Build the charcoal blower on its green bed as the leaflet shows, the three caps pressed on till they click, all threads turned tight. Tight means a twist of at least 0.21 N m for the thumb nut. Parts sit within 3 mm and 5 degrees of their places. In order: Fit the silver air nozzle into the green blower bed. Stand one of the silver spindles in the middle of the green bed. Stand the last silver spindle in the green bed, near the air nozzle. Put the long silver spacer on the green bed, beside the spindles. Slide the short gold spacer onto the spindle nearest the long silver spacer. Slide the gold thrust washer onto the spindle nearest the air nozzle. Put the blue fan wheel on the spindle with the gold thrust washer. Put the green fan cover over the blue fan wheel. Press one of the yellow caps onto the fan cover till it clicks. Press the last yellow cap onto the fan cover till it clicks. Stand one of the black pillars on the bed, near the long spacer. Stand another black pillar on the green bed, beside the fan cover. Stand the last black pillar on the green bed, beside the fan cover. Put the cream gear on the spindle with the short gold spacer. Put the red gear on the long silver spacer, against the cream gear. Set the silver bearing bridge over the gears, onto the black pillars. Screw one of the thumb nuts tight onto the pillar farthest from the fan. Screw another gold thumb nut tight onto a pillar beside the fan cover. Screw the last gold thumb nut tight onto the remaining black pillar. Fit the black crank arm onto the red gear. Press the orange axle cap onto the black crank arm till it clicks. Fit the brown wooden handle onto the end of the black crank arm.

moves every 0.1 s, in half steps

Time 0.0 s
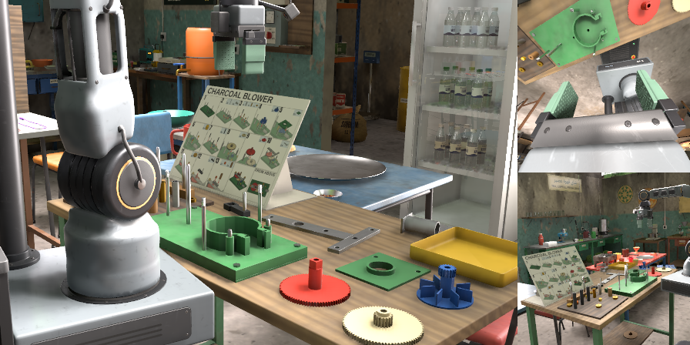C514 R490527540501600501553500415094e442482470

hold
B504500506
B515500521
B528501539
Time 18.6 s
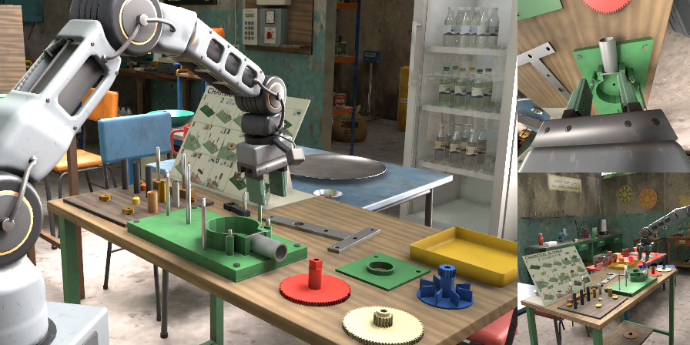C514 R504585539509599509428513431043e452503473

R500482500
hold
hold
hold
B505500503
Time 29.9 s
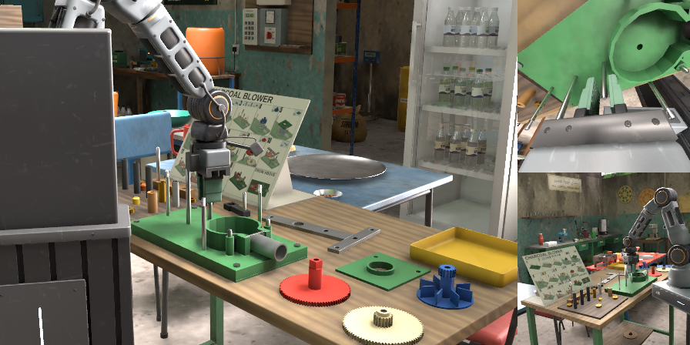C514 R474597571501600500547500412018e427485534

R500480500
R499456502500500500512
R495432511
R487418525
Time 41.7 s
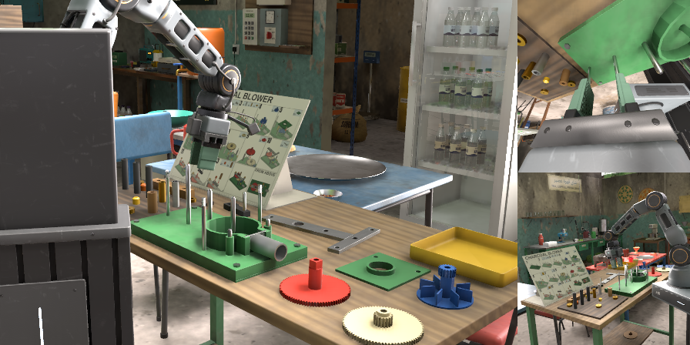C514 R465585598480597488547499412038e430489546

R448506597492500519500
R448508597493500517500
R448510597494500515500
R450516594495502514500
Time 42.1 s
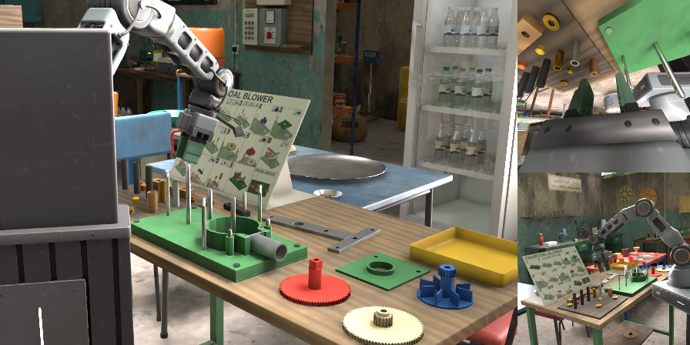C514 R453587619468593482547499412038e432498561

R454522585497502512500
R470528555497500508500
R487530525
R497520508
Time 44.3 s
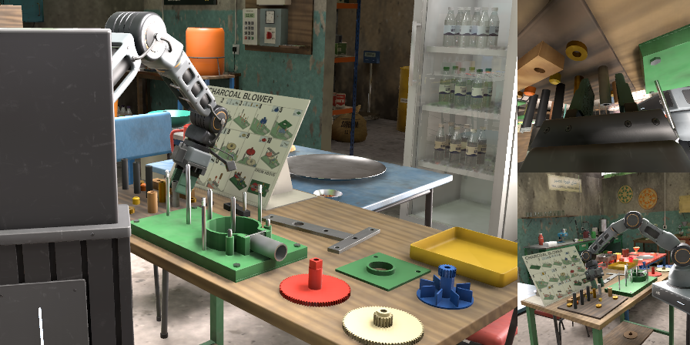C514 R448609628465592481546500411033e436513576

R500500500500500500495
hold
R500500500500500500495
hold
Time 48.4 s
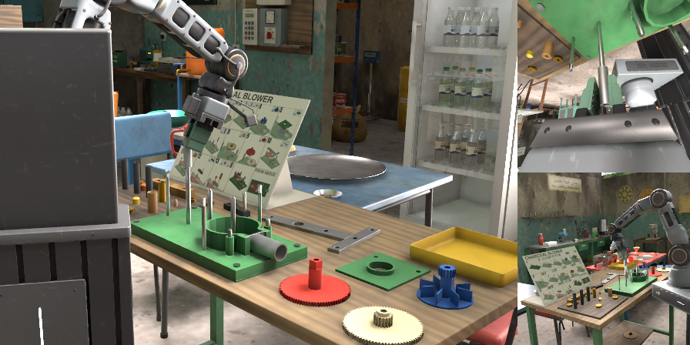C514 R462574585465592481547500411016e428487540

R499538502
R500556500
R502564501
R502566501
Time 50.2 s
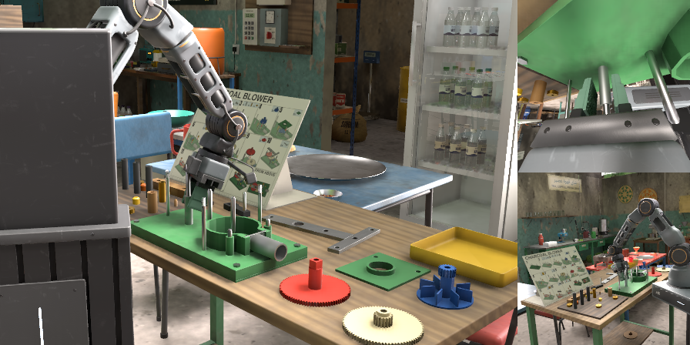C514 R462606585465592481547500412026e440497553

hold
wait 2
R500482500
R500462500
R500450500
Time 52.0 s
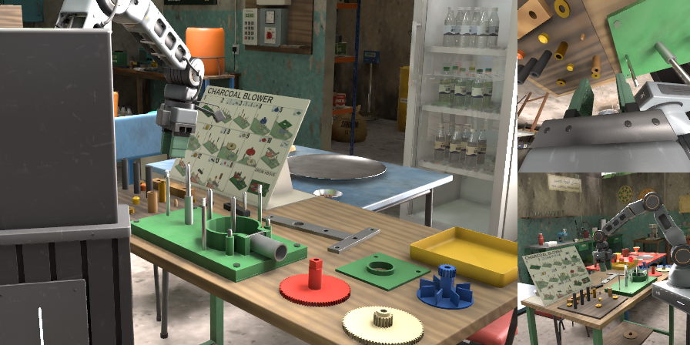C514 R446585619489599491556499417038e424491554

R458540590514490480500
R458544585513492485500
R463546574511494488500
R477544547507496493500
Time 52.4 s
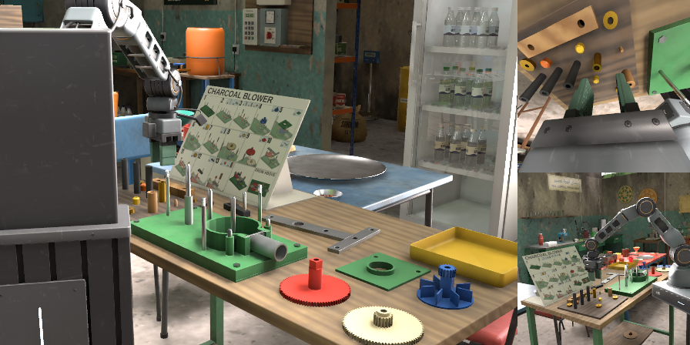C514 R437594636500600499561499421038e420497565

R491536520
R498520506
R501508503
hold
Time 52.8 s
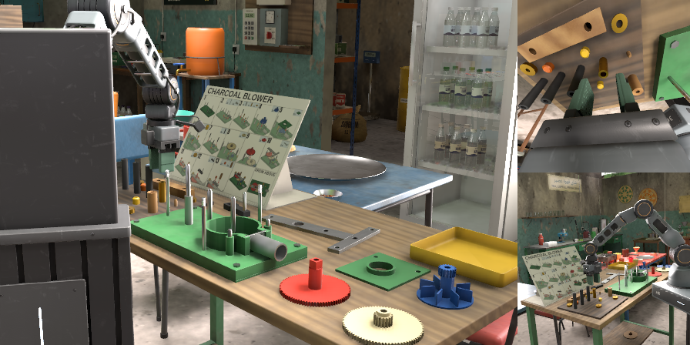C514 R437598637500600500561500421038e420500569

hold
hold
R500516500
R499532502
R499542502
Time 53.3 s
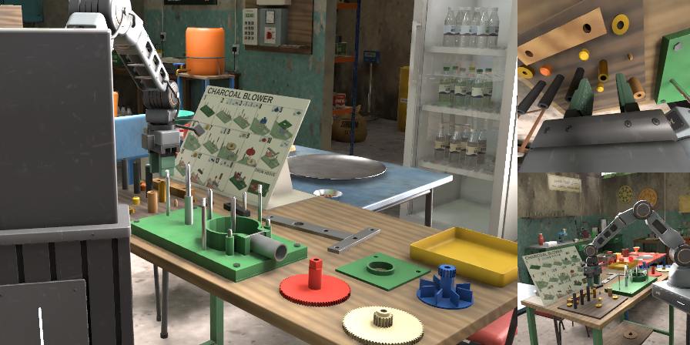C514 R437601637500600500561500421038e420501570

R500542500
R500534500
R500520500
R500508500
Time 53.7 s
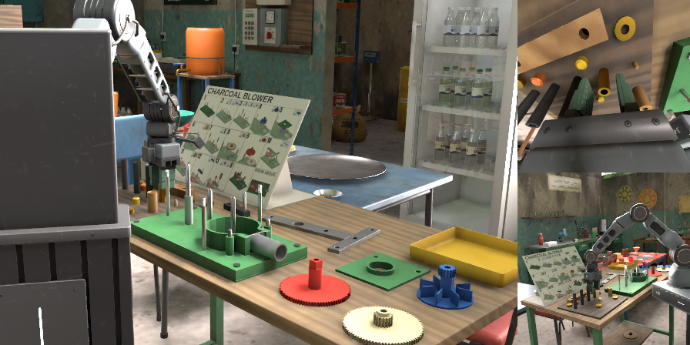C514 R436609637500600500561500421038e421504574

hold
hold
R500500500500500500495
hold
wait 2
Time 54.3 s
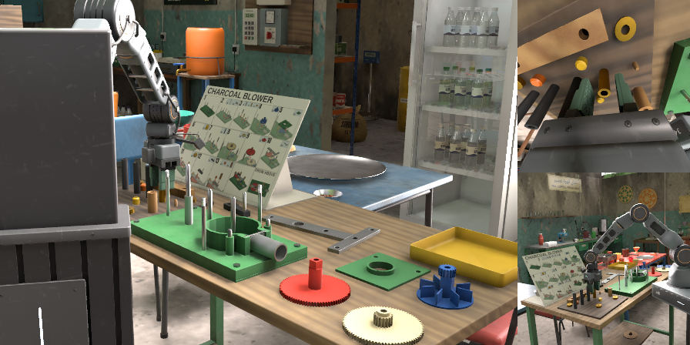C514 R436609637500600500561500421033e421504574

R500500500500500500495
R500500500500500500495
R500500500500500500495
R500500500500500500495
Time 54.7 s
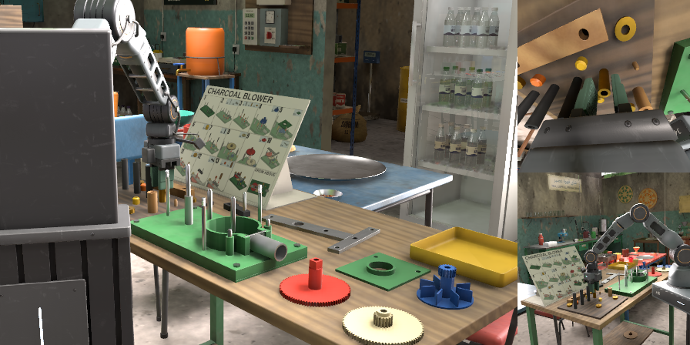C514 R436609637500600500561500421023e421504574

R500500500500500500495
R500500500500500500495
R500500500500500500495
R500500500500500500495
hold
R500500500500500500495
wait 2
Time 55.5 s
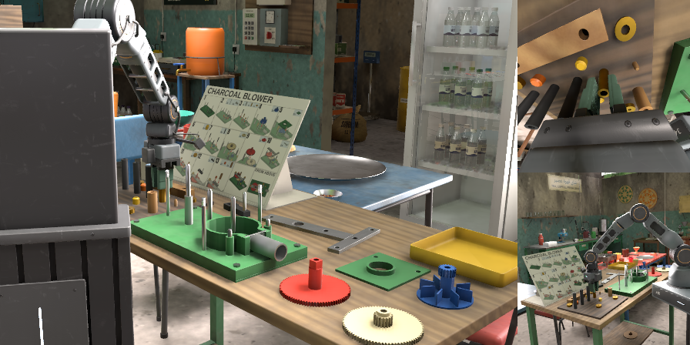C514 R436609637500600500561500421017e421504574

R500480500
R502458497
R509442484
R517434468
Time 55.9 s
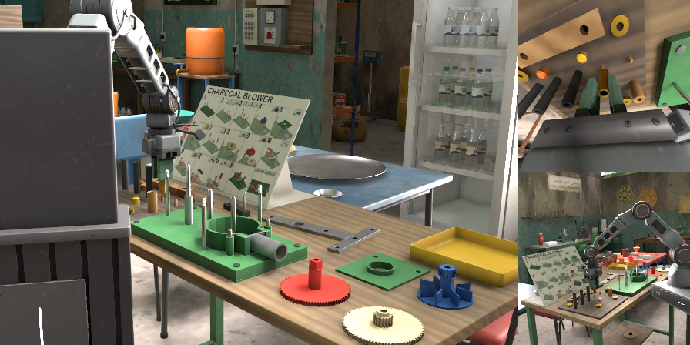C514 R437601636500600500561500421017e421500569

R529432447
R538436427
R544444418
R546448415
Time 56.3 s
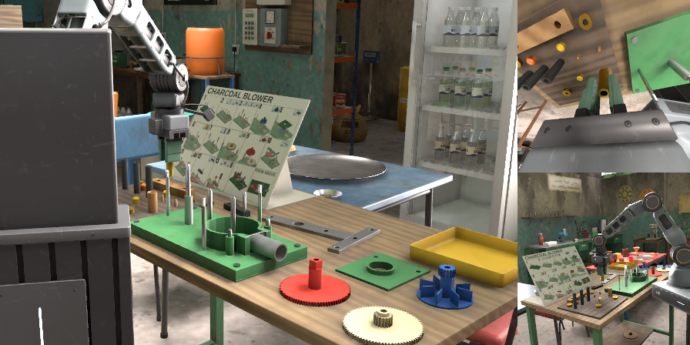C514 R445587621500600501561500421017e421491554

R547452414
R546452412
R547452414
R547454414
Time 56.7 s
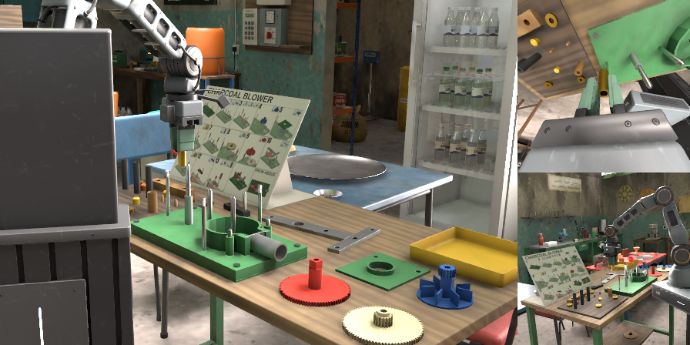C514 R456576602500600500561500421017e419484538

R547454414
R548454412
R549464410
R548484412
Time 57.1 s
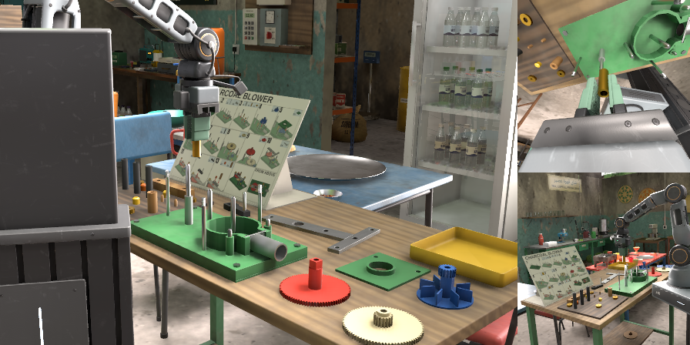C514 R467567583500600500561500421017e414482526

R541524426
R531556448
R518558474
R506542492
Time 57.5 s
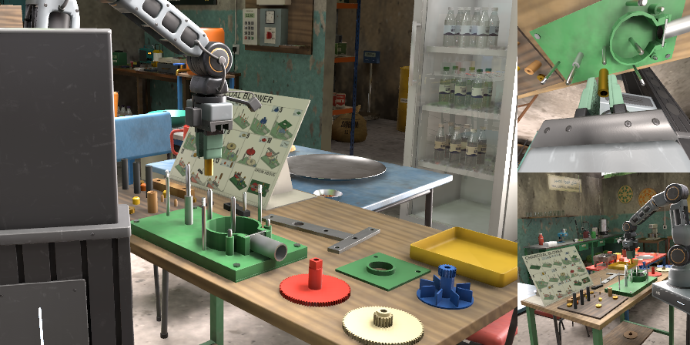C514 R474575571500600500561500421017e416482526

R500522500
R500508500
R500502500
hold
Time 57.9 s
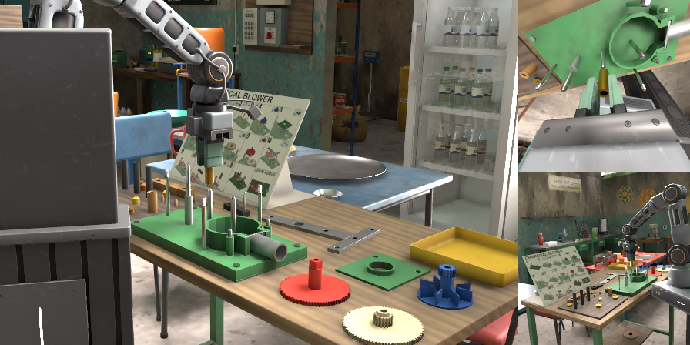C514 R474578571500600499561499421017e417482527

hold
hold
R500504500
R500510500
R500514500502500501500
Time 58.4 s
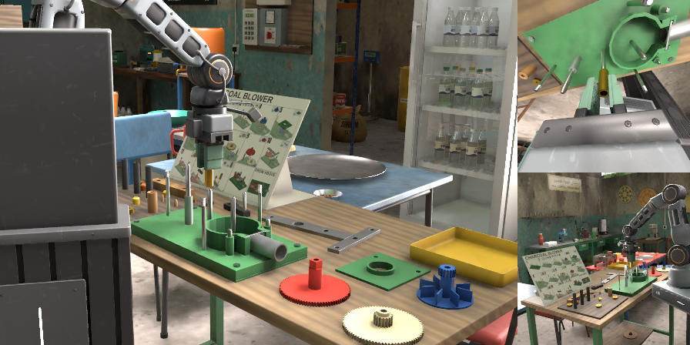C514 R474580571500600500561500421017e417483527

R502516501
R500518500
R499520502
R499534502
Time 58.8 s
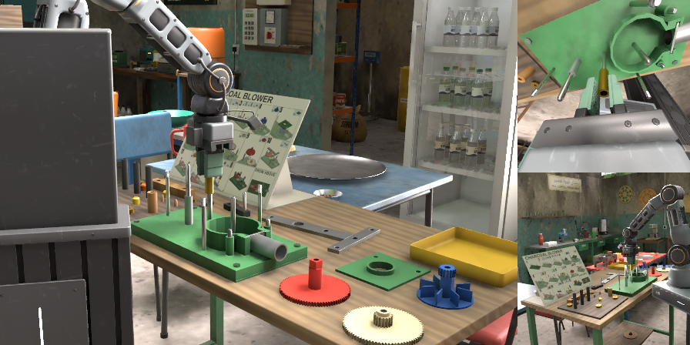C514 R474584571500600500561500421017e420483529

R500550500
R500558500
R500562500
R500560500
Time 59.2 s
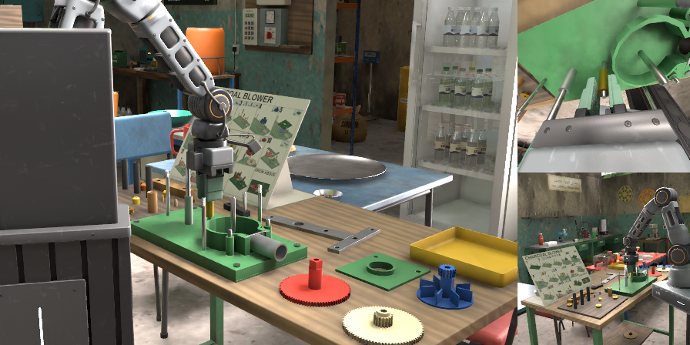C514 R474598571500600500561500421017e427485534

R500552500
R500536500
R500522500
hold
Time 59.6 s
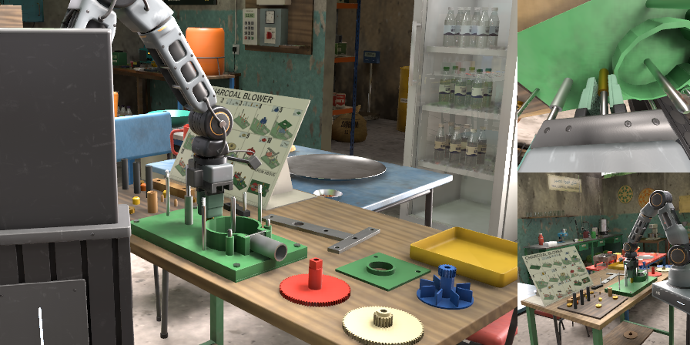C514 R474605571500600500561500421017e432488539

hold
R500500500
hold
R500500500500500500510
R500500500500500500509
hold
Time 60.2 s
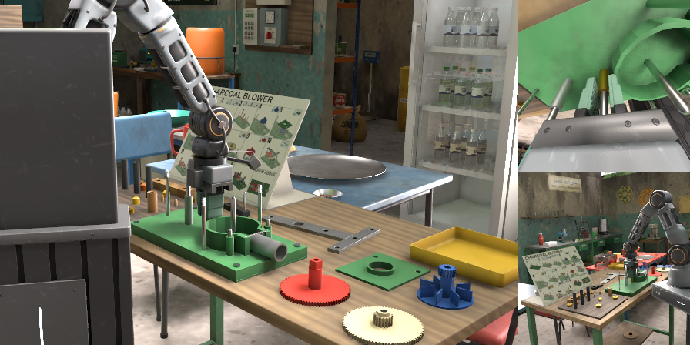C514 R474605571500600500561500421022e432488539

hold
hold
hold
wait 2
R500482500
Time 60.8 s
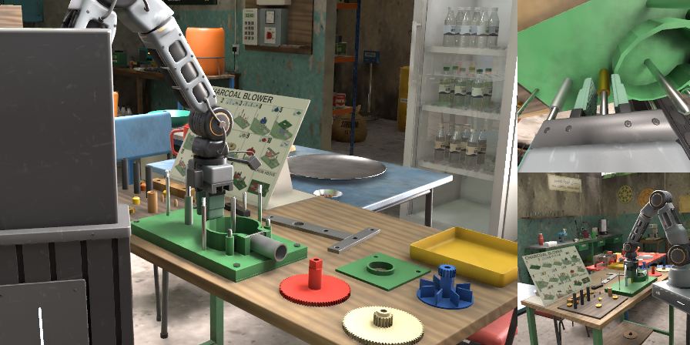C514 R474605571500600500561500421026e433488539

R500462500
R500446500
R500436500500502500518
R498420503498512503500
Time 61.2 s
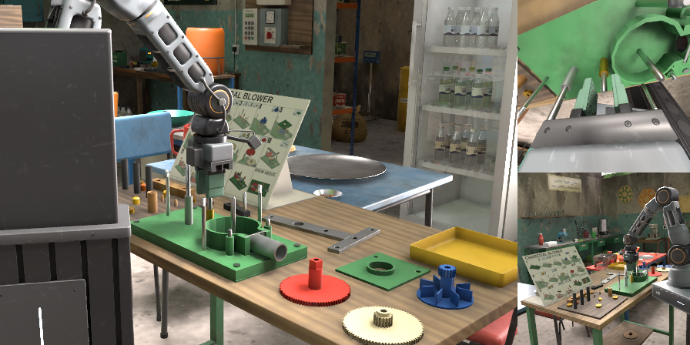C514 R474592571500600500560500420026e425485533

R493410514494522508500
R485424543490538515500
R477450572488552521500
R473486588490560525500
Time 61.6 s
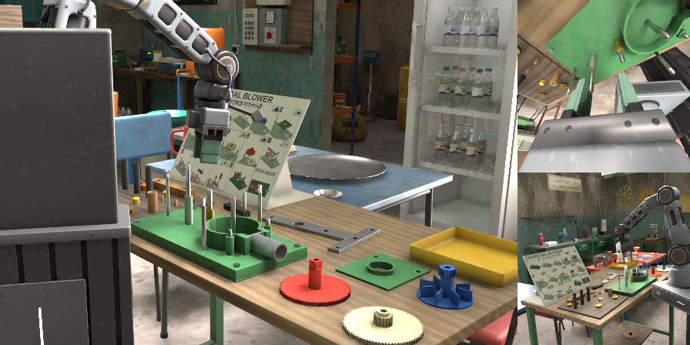C514 R470577582487599496531500405044e422484533

R470512593494564527500
R470528593498566528500
R472536590502568528500
R473538588506568531500
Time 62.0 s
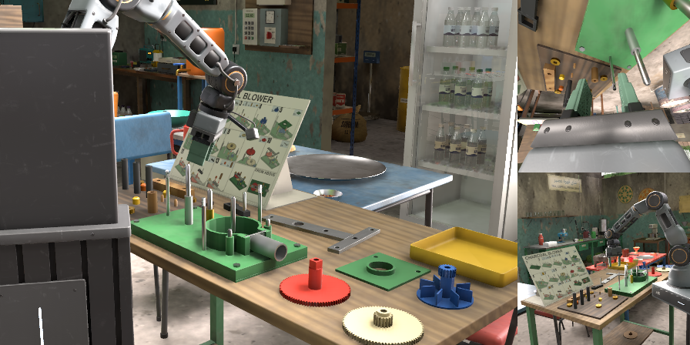C514 R463584602466594507481500402044e431489545

R474538591510568528500
R476538595514568526500
R476538595516566526500
R478540599519566522500
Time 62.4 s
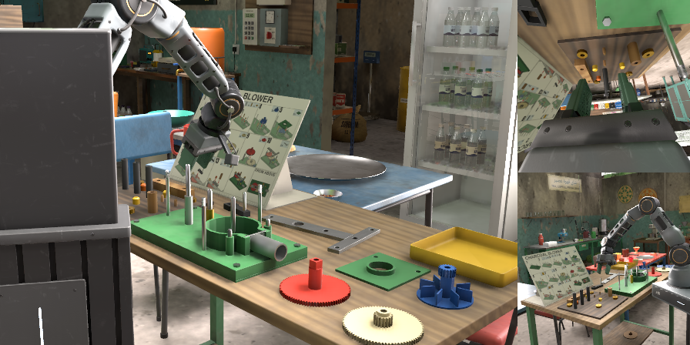C514 R458592623458584535435500424044e436495553

R480544600519562518500
R481548591517554514500
R486550577515544510500
R492544548511526505500
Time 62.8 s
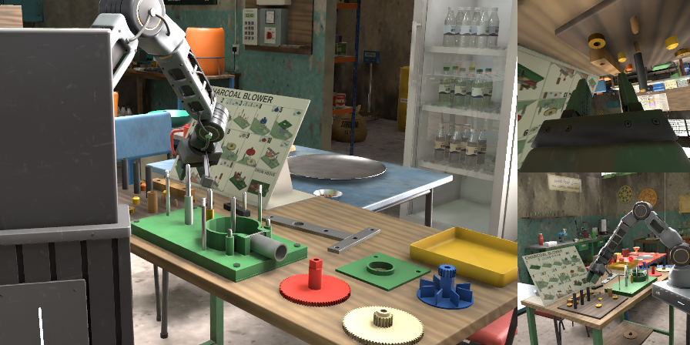C514 R453602641468575558413499452044e437501563

R496536519
R499520504
R500508500
hold
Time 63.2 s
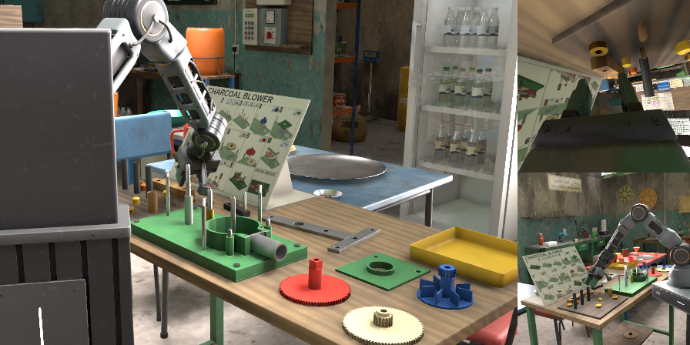C514 R453605642469574559412500453044e438504566

hold
hold
R499514497
R502528494
R501538496500502500500
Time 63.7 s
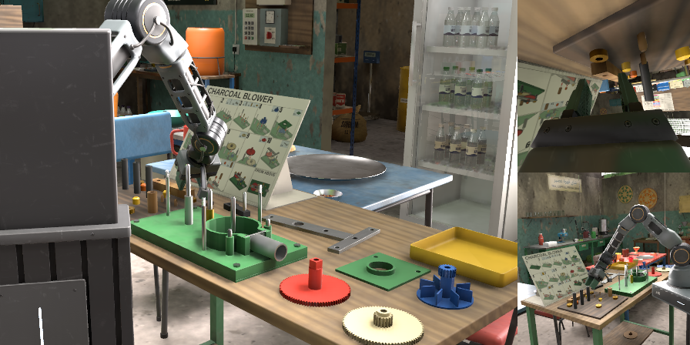C514 R453608641469574559412500453044e439505567

R499540497
R501532498
R501520498
R500508500
